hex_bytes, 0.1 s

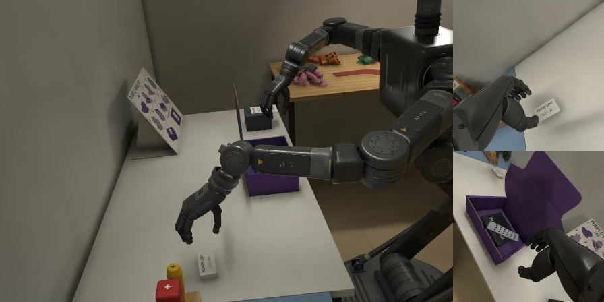R 131 576 1406, -4 100 -3, -85 -5 -53, 49, tips 15 15 124, 21 79 125, 4 78 125, -12 79 122, -27 81 109. L -122 625 812, 0 100 0, 99 0 15, 50, tips 14 -14 124, 21 -79 125, 4 -79 125, -13 -80 121, -27 -82 110. Base. Camera 1546, -4 45 89, 100 10 0

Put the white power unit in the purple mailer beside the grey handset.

8008008008008008007EF80080080080080080080080080080080080080080080080280381D8008008007958008008008008008008008008008007F3801800800800800800800
